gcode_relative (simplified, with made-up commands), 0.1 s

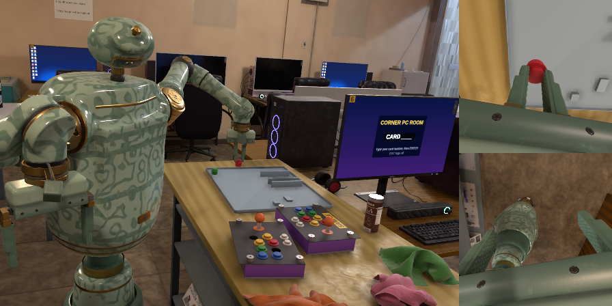R 274 -435 1111, 0 1 -100, -40 -92 -1, 110. L 191 601 997, -1 1 -100, 87 50 0, 19. Base. Camera 765 -868 1463, -37 89 -27, 91 41 7

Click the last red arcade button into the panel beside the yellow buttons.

T2 G91 G1 X15.4 Y-19.4 Z1.1 A-0.2 B0.0 C-6.0 S0.1
